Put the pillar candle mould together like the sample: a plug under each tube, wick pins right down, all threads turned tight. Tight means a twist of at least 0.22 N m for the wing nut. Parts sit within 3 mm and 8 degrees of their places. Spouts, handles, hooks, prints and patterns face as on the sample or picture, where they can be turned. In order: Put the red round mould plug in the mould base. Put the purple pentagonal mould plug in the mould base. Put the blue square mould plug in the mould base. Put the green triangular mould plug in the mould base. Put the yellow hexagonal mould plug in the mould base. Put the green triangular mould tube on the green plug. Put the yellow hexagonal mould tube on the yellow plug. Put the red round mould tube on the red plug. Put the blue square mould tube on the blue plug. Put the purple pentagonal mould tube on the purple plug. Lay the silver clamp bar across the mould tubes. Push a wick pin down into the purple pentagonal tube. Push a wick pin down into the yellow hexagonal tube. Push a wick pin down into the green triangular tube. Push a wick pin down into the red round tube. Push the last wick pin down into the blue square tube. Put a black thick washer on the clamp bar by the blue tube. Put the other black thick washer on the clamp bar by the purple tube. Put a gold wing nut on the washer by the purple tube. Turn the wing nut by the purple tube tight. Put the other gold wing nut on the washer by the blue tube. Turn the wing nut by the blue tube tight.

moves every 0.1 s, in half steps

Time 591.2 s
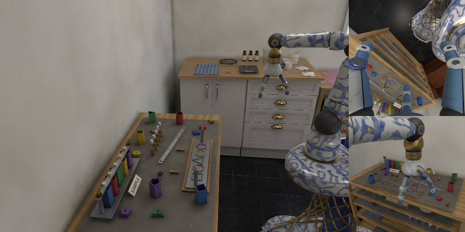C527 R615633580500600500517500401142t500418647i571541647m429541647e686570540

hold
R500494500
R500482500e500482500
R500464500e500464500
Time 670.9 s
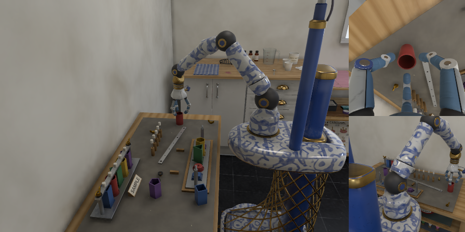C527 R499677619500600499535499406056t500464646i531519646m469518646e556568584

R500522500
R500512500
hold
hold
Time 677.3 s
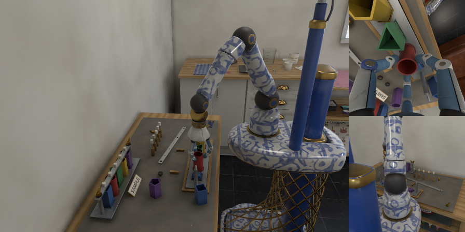C527 R518674504499600500535501406040t500473646i524514646m476515646e567557541

Rt500498500i501501500m499500500
Rt500498500i501501500m499501500
Rt500495500i503502500m496502500
Rt500495500i505502500m495502500
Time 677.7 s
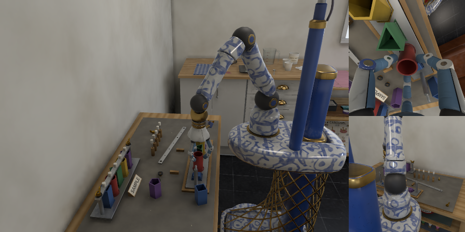C527 R518675504499600500535501406046t500469646i527516646m473516646e566557540

Rt500497500i503501500m497501500
hold
R500494500
R502476499
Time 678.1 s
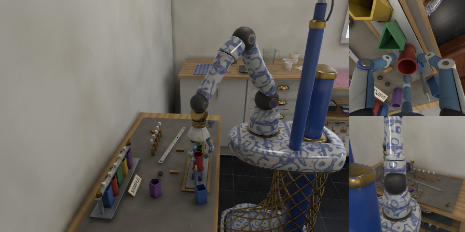C527 R518674504499600500535501406051t500467646i529517646m471517646e567557541

R501456494t500497500i503502500m497501500
R499442472502494499500
R497440447502488499500m498501500
R497458421504484500500
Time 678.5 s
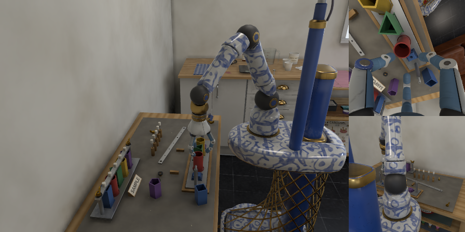C527 R518662496499600501540502408057t500464646i532518646m469518646e570555541

R498480404504482500500
R498492397503482498500
R496494398503480498500
R496496398504480500500
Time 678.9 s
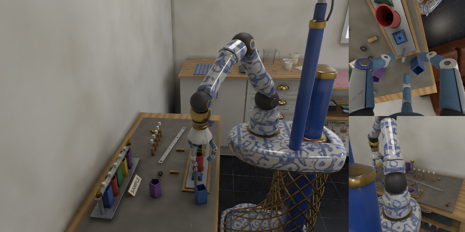C527 R517660475500600505553504415057t500464646i532518646m469518646e564561531

R498502400503480498500
R499522413502484499500
R499544432500488500500
R499550461500492500500
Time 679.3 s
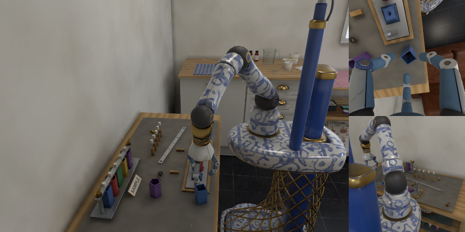C527 R517666458501600508562505421057t500464646i532518646m469518646e557571518

R500542486
R499524498
hold
hold
hold
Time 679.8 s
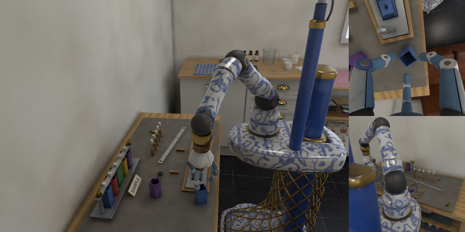C527 R517671457501600508562505422057t500464646i532518646m469518646e555574516

hold
R500506500500492500500
R502516499500486500500
R501530497500484500500
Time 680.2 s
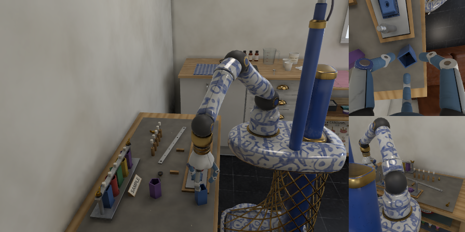C527 R517673457500600507567505426057t500464646i532518646m469518646e555575516

R501540497500484500500
R499538498
R500530500
R501516502
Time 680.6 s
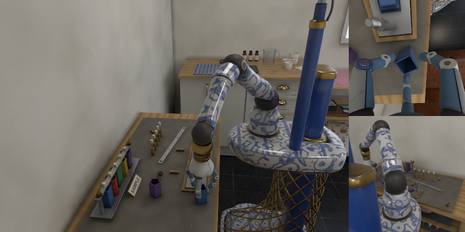C527 R517680457500600507571505430057t500464646i532518646m469518646e553578514

R501506502
hold
Rt500502500i498499500m502499500
Rt500505500i496498500m504498500
hold
Rt500505500i496498500m504498500
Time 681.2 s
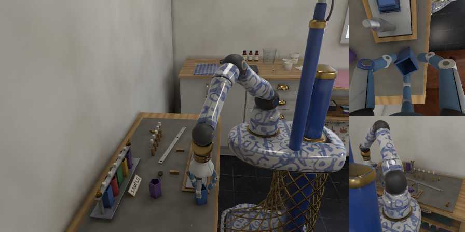C527 R517680457500600507571505430050t500468646i529517646m471517646e553578514

Rt500505500i497498500m504498500
Ri497498500m504498500
Rt500499500i497498500m500499500
Rt500499500i497498500m499500500
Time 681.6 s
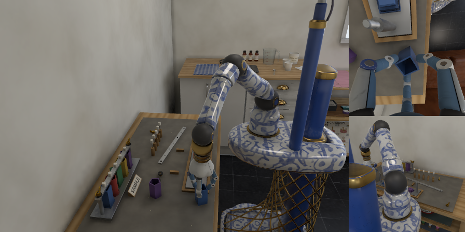C527 R517680457500600507571505430043t500471647i525515646m474516647e553578514

Ri497498501
Ri497498501
Ri496498500
Ri495497500
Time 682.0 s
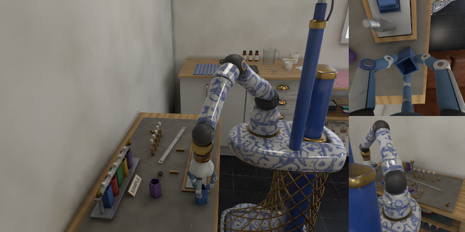C527 R517680457500600507571505430042t500470647i522513647m473516647e553578514

Rt500501500i498499500m501499500
Rt500509497i490494495m511493496
Rt500517494i481489489m521487491
Rt500519492i479488487m523486488
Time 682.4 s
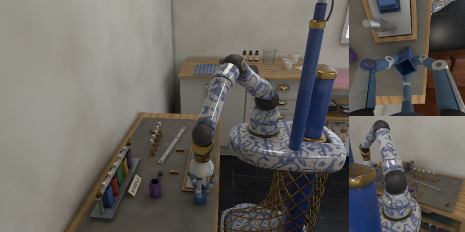C527 R517680457500600507571505430035t500472646i518510645m475515646e553578514

R500494500m522487489
R500472500m522487489
R500446500
R501418502t500518492i480488488m523486488
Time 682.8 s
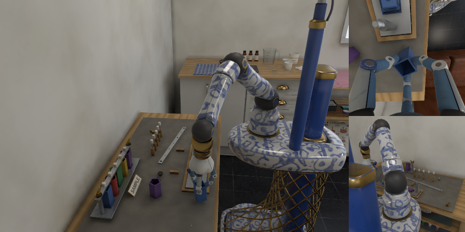C527 R517675456500600507571505430034t500473646i517510645m476515646e554576515

R500398504m523485487
R500390514500506500500t500520491i478487487m525484486
R499398532500512500500
R499422562500524500500
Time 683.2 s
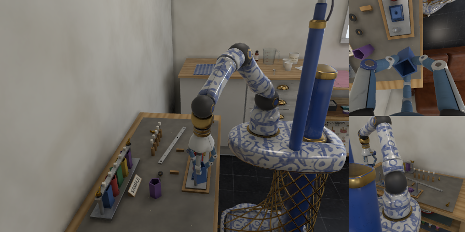C527 R517653460500600507568505427034t500473646i517510645m476515646e559568522

R497448588502532499500
R496468602501538497500
R495488600501538497500
R496522590502534499500
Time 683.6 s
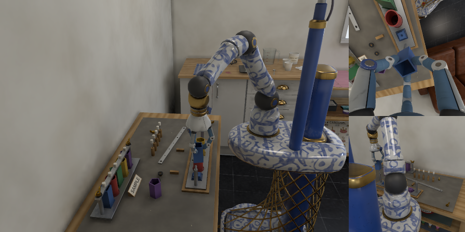C527 R516645479502600506548504412034t500473646i517510645m476515646e567559534

R497558573502528499500
R498586542500518500500
R498596515e477518482
R501582502
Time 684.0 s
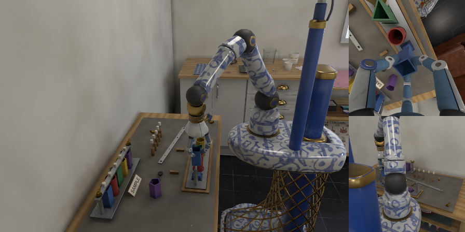C527 R516659489503600506535505406034t500473646i517510645m476515646e565559535

R502558499
R501530502i479488487m524483486
hold
hold
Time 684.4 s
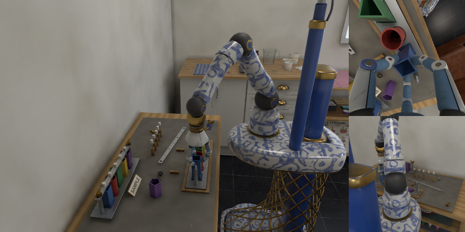C527 R516670489503600506535505407034t500473646i517510645m476514646e562561533

hold
hold
R503508498500500504500
R505516497500502507500
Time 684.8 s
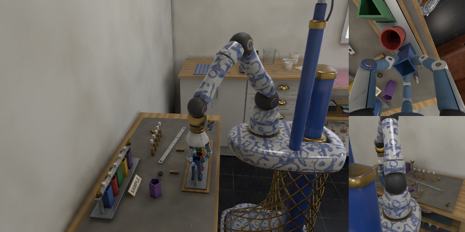C527 R516670489502600506535505406034t500473646i517510645m476514646e563561533

R505520497500502507500
R502518499
R501516502
R501516502i479488488
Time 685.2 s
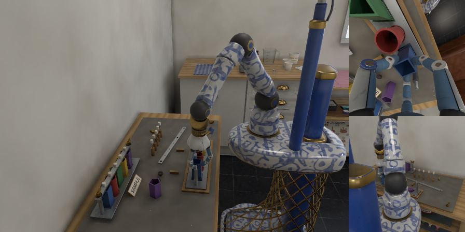C527 R516674489498600506534506406034t500473646i517510645m476514646e563562532

R501518502
R500520500
R500518500
Ri478487487m525485487
R500514500
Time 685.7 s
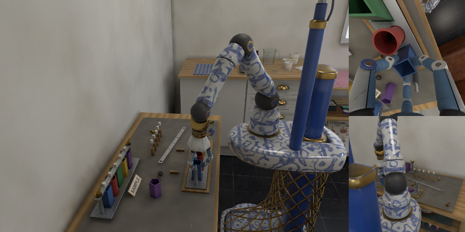C527 R517675489498600506534507406033t500473645i517510644m476514645e562562531

hold
R500512500t500523489i474485483m529483483
R500506500t500528486i469482477m534480478
R500500500t500522490i475486484m528484485
R500498500t500508498i491495496m510494497
Rt500499500i501500500m499500500
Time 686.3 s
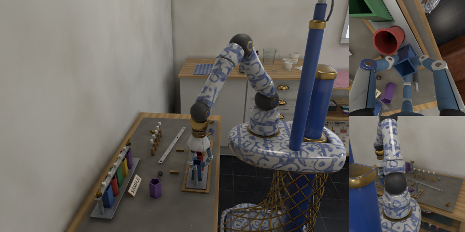C527 R517675489498600506534507406034t500473645i517510645m476515646e562562531

Rt500498500i501500500m499500500
Ri501501500m499500500
Rt500498500i501501500m499500500
Rt500497500i502502500m498501500
Rm497501500
Rt500499500i502501500m498501500
Ri507503501
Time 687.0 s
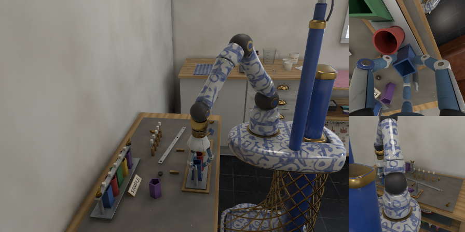C527 R517675489499600506534506406044t500468646i521512645m471517646e562562531

R500496500i507504501
R500480500t500499500i507504501
R494460499500498500500t500499501
R476446489500492500500
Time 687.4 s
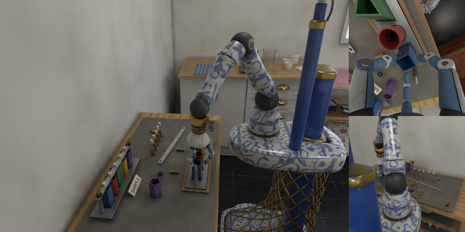C527 R516669488499600506535506407050t500467646i528516646m471517646e564561532

R453446478499486498500t500496500i504502500m497501500
R429468467498480497500t500497500
R416492461498474497500
R409504458497472499500
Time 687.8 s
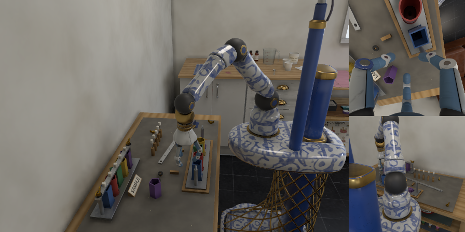C527 R501664481500600505550504413056t500464646i531518646m469518646e556566531

R408508457497472499500
R409508458497472499500
R409510458497474499500
R414510458496474500500
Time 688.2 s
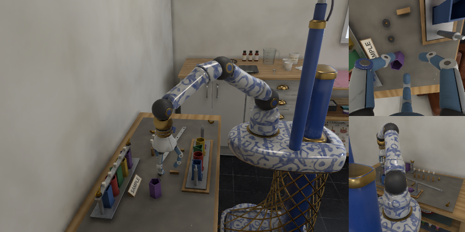C527 R482665472501600503566501425057t500464646i532518646m468518646e542582524

R423512461496476500500
R446520475497484502500
R473528487498492501500
R490520495
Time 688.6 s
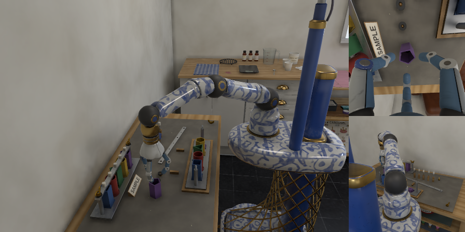C527 R472669467502600501573500432057t500464646i532518646m468518646e535599517

hold
hold
R500498500
R500502500
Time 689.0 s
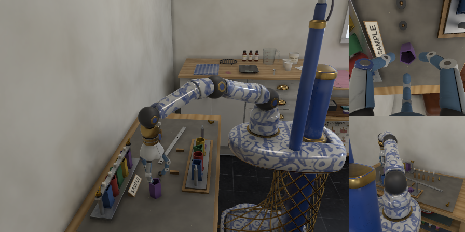C527 R472670467501600501573500432057t500464646i532518646m468518646e535600517

R502514499498498501500
R502528499498496501500
R502536499
R502538499
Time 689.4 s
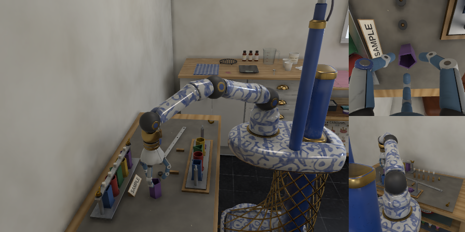C527 R472676467501600500574500433057t500464646i532518646m468518646e534600517

R500530500
R500522500
R500512500498500501500
hold
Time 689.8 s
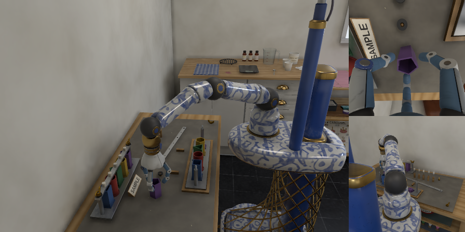C527 R472680467500600500574500433057t500464646i532518646m468518646e534602518

hold
Rt500503500i498499500m502499500
Rt500505500i496498500m504498500
hold
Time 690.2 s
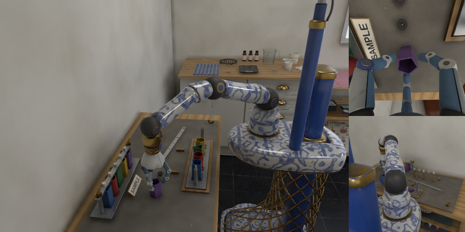C527 R472680467500600500574500433051t500468646i529517646m471517646e534601518

Rt500505500i497498500m504498500
Rt500505500i497498500m504498500
Rt500505500i497498500m504498500
Rt500505500i497498500m504498500
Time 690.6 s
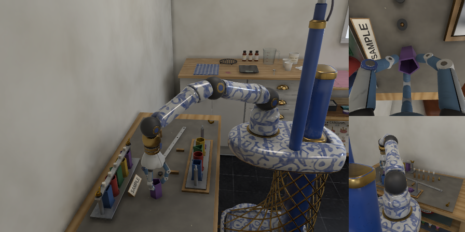C527 R472680467500600500574500433041t500473647i526515646m475515646e534601518

Rt500505500i497498500m504498500
Rt500501500i499500500m501500500
Rt500508497i489494496m510494496
Rt500516493i479488490m520488490
Rt500521489i473484485m526484485
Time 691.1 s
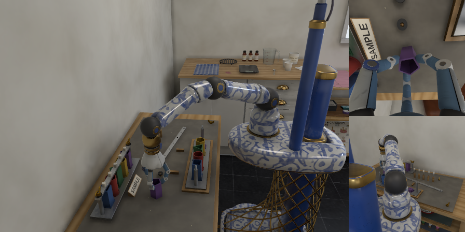C527 R472680467500600500574500433037t500476646i524514646m477513646e534601518

R501494502t500520490i474485486m525486486
R502474503
R505454508500502500500t500518491
R522444534500506500500m525487487
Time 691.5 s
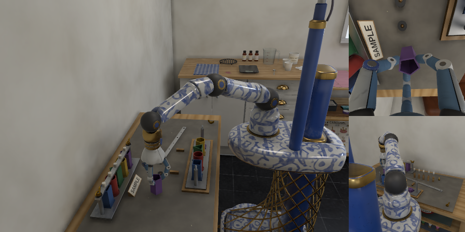C527 R472675468500600500574500433035t500477645i524515646m478512645e535598519

R542444561500510500500i475484486
R553450580499512498500
R558458587501514497500
R559464588501516497500
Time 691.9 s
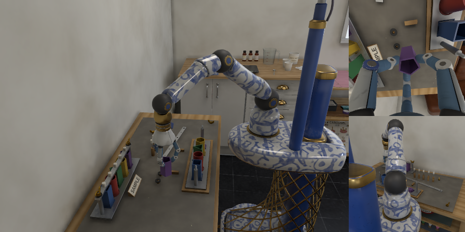C527 R484664485500600499567500426035t500477645i524514646m478512645e543577532

R559466588502516499500
R560464590502516499500
R559464588501516497500i474485486m524488487
R560464590501514497500
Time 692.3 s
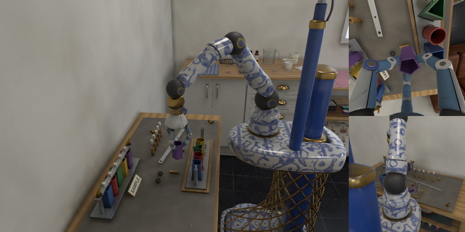C527 R496657503500600499558500419035t500477645i524514646m478513645e557562543

R559464588501514497500
R559464588501516497500
R559464588502516499500
R560464590502514499500
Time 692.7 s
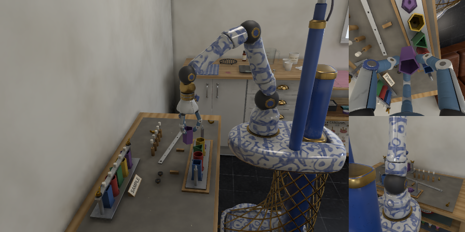C527 R507650520499600499550500413035t500477645i524514646m478513645e575553551

R560466590501514497500
R558476591501516497500
R557492589502516499500t500518492m525489487
R551526576502514499500
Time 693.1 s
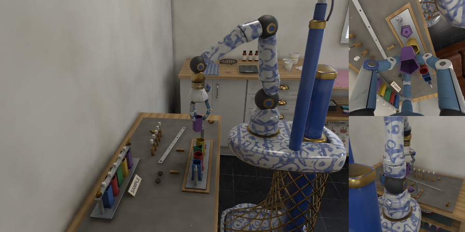C527 R521646541499600499539500408035t500477645i525514646m478513645e593548553

R543560563501510497500
R523586540501506497500
R510594520
R503576505
